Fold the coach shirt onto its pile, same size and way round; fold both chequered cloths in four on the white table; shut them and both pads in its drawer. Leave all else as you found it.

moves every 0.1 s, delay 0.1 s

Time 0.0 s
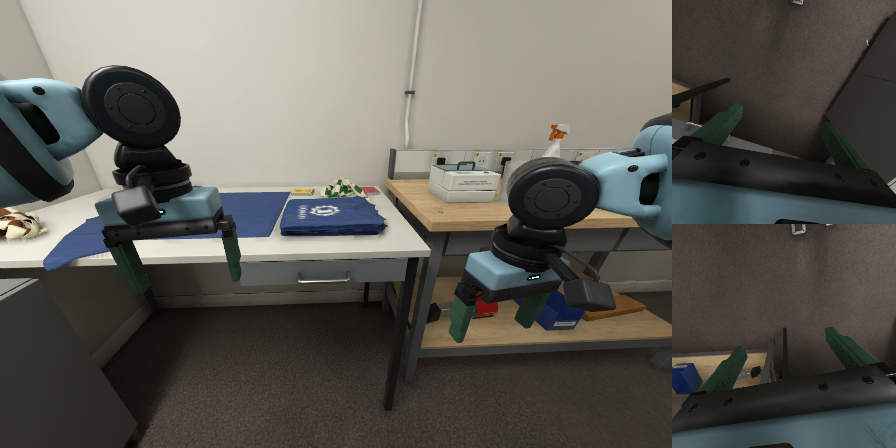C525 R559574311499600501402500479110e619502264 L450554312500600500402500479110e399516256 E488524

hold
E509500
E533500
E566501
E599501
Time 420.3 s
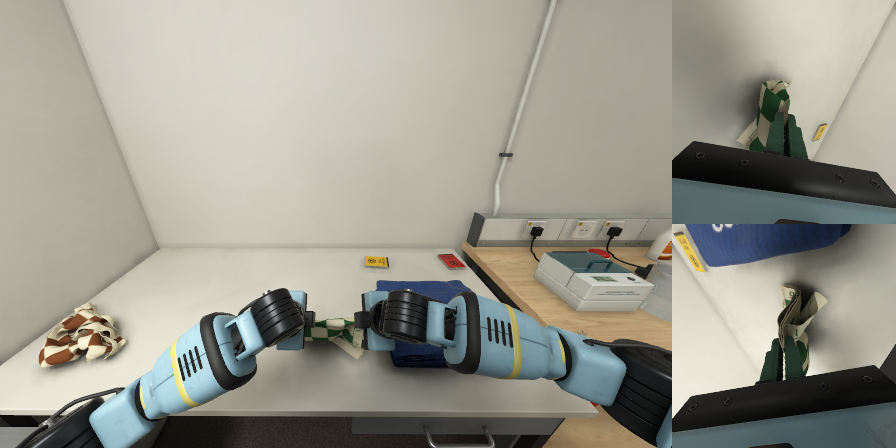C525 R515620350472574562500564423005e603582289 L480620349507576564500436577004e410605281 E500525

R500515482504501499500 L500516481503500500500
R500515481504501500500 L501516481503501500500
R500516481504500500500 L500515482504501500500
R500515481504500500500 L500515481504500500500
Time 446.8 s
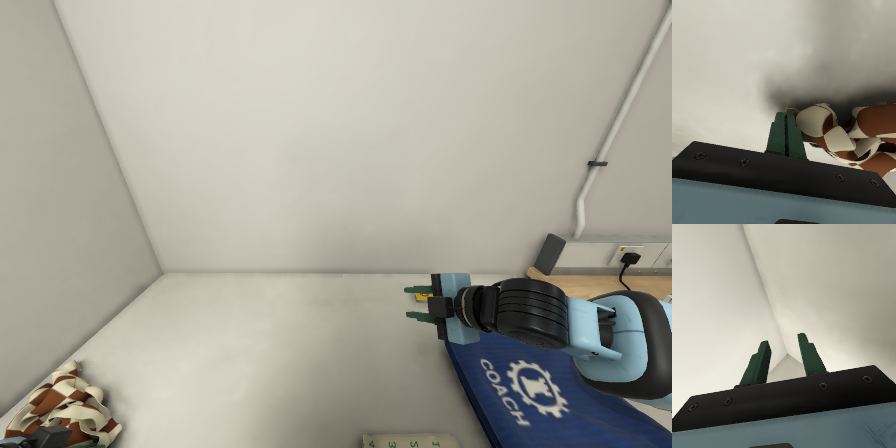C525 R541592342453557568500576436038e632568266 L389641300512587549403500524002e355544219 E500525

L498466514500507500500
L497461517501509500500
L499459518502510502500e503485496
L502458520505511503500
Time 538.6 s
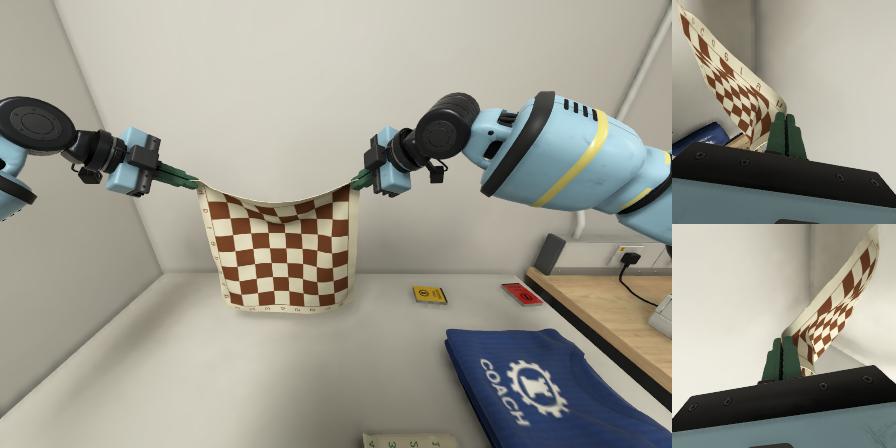C525 R511534370447555565500576435002e598526290 L424534371553554565500423564002e374546272 E500525

hold
hold
hold
hold
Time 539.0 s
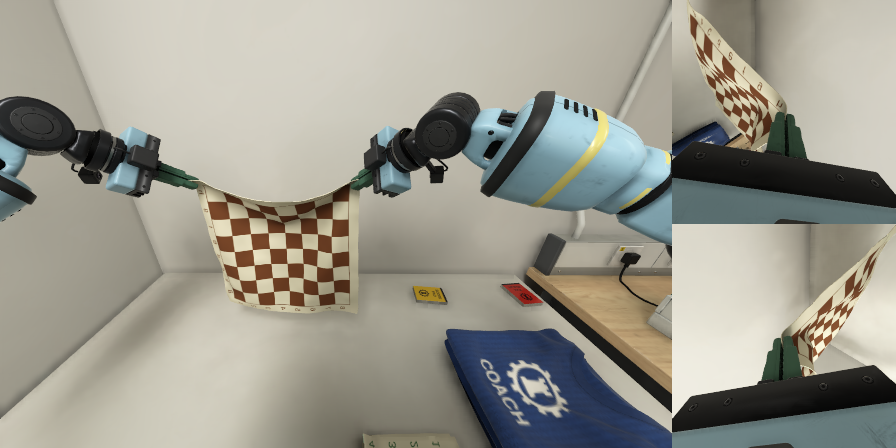C525 R511534370447555565500576435002e598526290 L424534371553554565500423564002e374546272 E500525

hold
hold
hold
hold
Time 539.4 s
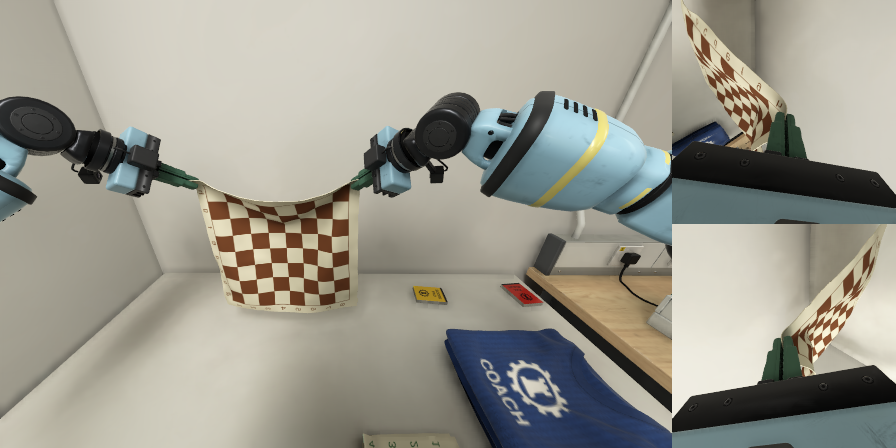C525 R511534370447555565500576436002e598526290 L424534371553554565500423564002e374546272 E500525

hold
hold
hold
hold
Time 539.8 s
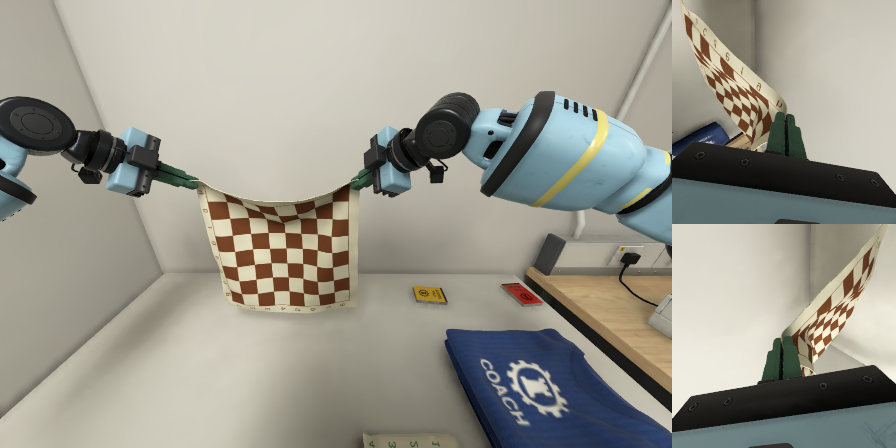C525 R511534370447555565500576436002e598526290 L424534371553554565500423564002e374546272 E500525

hold
hold
hold
hold
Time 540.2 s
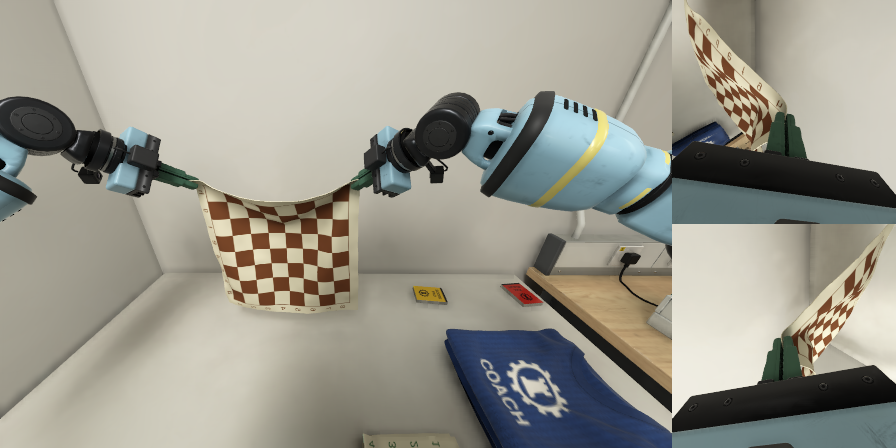C525 R511534370447555565500576436002e598526290 L424534371553554565500423564002e374546272 E500525

hold
hold
hold
hold
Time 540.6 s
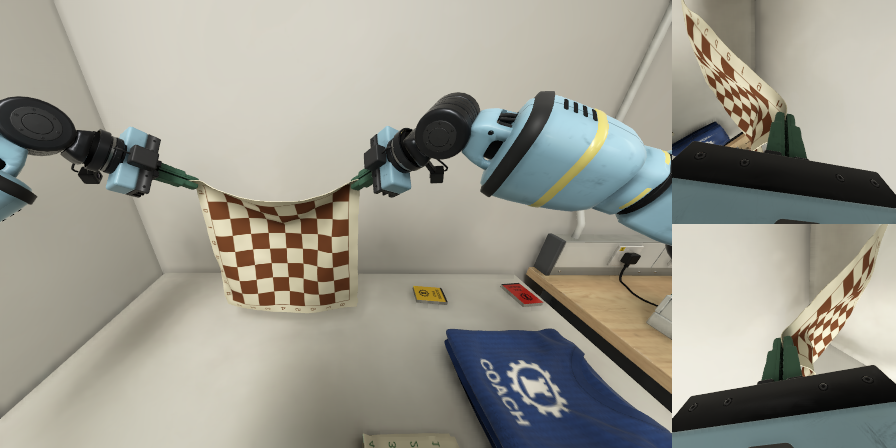C525 R511534370447555565500576435002e598526290 L424534371553554565500423564002e374546272 E500525

R500501496499499501500 L499501496499501500500
R499502492 L498502492499501499500
R499503488500499501500 L497502488
R498504483500498501500 L496503484500501499500
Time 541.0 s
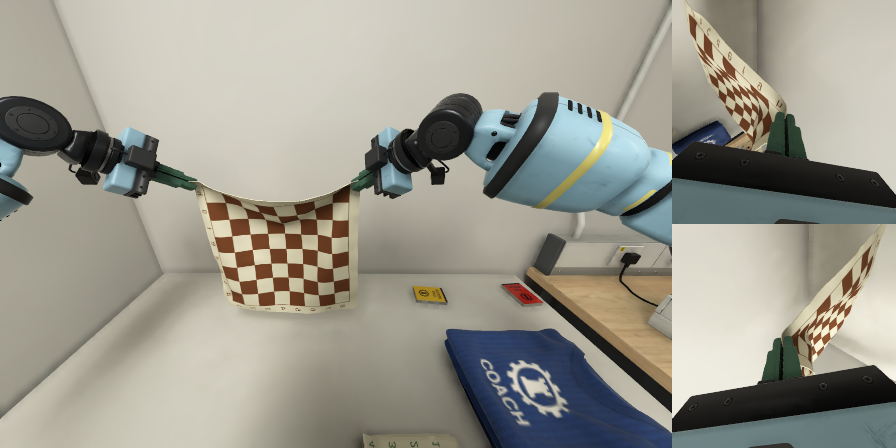C525 R511535369446555564500576435002e599527290 L423535369553555565500424565002e373547271 E500525

R499505479499498501500 L496504479499502499500
R499506477498498502500 L495505477499503498500
R499506476499498502500 L495506475499503498500e486503479
R499506476499497502500 L495506475499503498500
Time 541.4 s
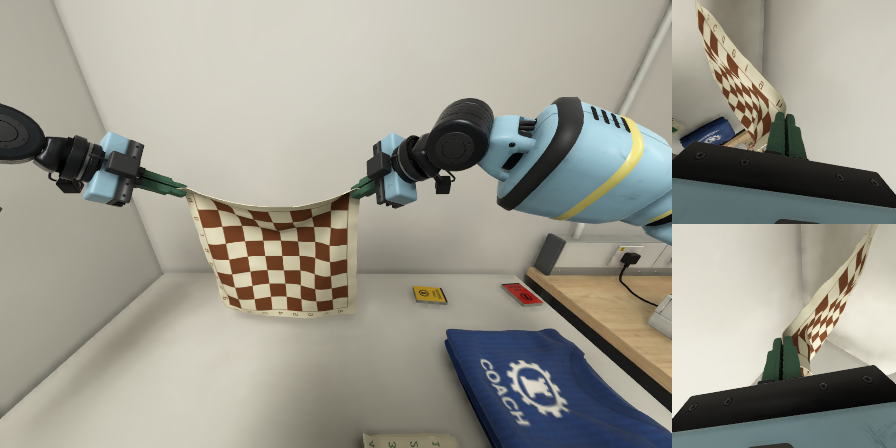C525 R511537359443554562499575434002e605528287 L421537360556554563500424565002e366550263 E500525

R499506475 L495505475499502498500
R498507475498498501500 L495506476498502498500
R498506476499498502500 L495506476498503498500
R499506476499497502500e511500492 L495506476
